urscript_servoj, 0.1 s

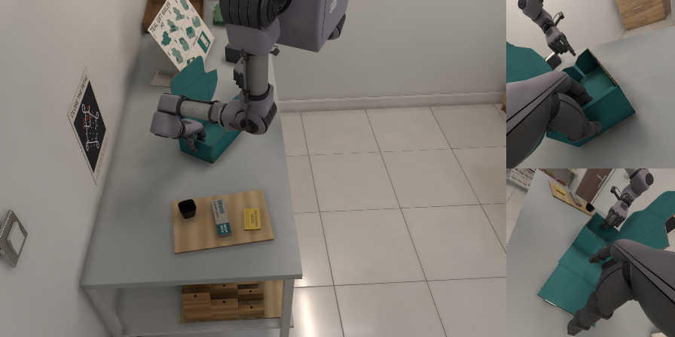R joints -9 23 86 70 -79 -97, 303 -284 65, 2 16 -99, 8 98 16, 72, tips 15 -12 123, 26 105 125, 5 44 74, -11 40 66, -27 37 59. L joints -2 -10 84 33 -86 -99, 329 74 57, 0 -11 -99, 8 99 -11, 16, tips 15 -31 125, 22 -62 125, 5 -62 126, -11 -40 66, -27 -38 59. Torso joints 774. Base. Camera -337 1004 1110, 30 -62 -72, -91 -42 -2
servoj([-0.1544, 0.3996, 1.5062, 1.2249, -1.3783, -1.6874]) # right
rq_move(64) # right
set_thumb([0.015, -0.012, 0.123]) # right
set_index([0.026, 0.105, 0.125]) # right
set_middle([0.005, 0.044, 0.074]) # right
set_ring([-0.011, 0.040, 0.066]) # right
set_little([-0.027, 0.037, 0.059]) # right
servoj([-0.0405, -0.1798, 1.4624, 0.5711, -1.4990, -1.7232]) # left
rq_move(213) # left
set_thumb([0.015, -0.031, 0.125]) # left
set_index([0.022, -0.062, 0.125]) # left
set_middle([0.005, -0.062, 0.126]) # left
set_ring([-0.011, -0.040, 0.066]) # left
set_little([-0.027, -0.038, 0.059]) # left
set_torso([0.774])
set_base([0.000, 0.000, 0.0000])

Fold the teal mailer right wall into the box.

servoj([-0.1459, 0.3997, 1.4740, 1.2292, -1.3736, -1.7114]) # right
rq_move(93) # right
set_thumb([0.015, -0.002, 0.124]) # right
set_index([0.025, 0.100, 0.126]) # right
set_middle([0.005, 0.043, 0.074]) # right
set_little([-0.027, 0.038, 0.059]) # right
servoj([-0.0331, -0.1807, 1.4377, 0.5692, -1.4924, -1.7261]) # left
rq_move(235) # left
set_thumb([0.015, -0.037, 0.125]) # left
set_index([0.022, -0.058, 0.126]) # left
set_middle([0.005, -0.057, 0.126]) # left
set_ring([-0.011, -0.041, 0.067]) # left
set_base([0.000, 0.000, -0.0001])
